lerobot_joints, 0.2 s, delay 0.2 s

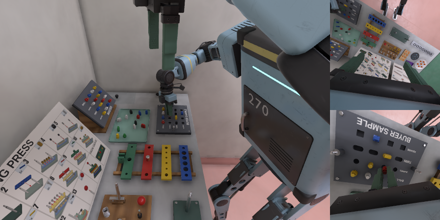R joints -9 72 4 119 76 -79 9, 279 -426 49, -10 17 -98, -25 95 19, 12. L joints 135 4 -73 69 -69 115 -105, 432 -12 523, 0 0 -100, 0 100 0, 110. Torso joints 471. Base. Camera 511 327 632, -21 -78 -58, -97 25 2
{"right_j1.pos": -8.5, "right_j2.pos": 72.3, "right_j3.pos": 4.2, "right_j4.pos": 118.6, "right_j5.pos": 75.9, "right_j6.pos": -79.3, "right_j7.pos": 9.0, "right_grip.pos": 11, "left_j1.pos": 135.1, "left_j2.pos": 3.6, "left_j3.pos": -73.4, "left_j4.pos": 69.3, "left_j5.pos": -68.9, "left_j6.pos": 115.0, "left_j7.pos": -105.3, "left_grip.pos": 100, "t1.pos": 471.0, "forward.pos": 0.0, "left.pos": 0.0, "turn_left.pos": 0.0}

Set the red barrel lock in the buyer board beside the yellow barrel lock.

{"right_j1.pos": -7.4, "right_j2.pos": 72.0, "right_j3.pos": 2.7, "right_j4.pos": 118.0, "right_j5.pos": 75.6, "right_j6.pos": -78.9, "right_j7.pos": 8.2, "right_grip.pos": 0, "left_j1.pos": 135.2, "left_j2.pos": 3.5, "left_j3.pos": -73.5, "left_j4.pos": 69.2, "left_j5.pos": -69.0, "left_j6.pos": 115.0, "left_j7.pos": -105.4, "left_grip.pos": 100, "t1.pos": 471.0, "forward.pos": 0.0, "left.pos": 0.0, "turn_left.pos": 0.0}
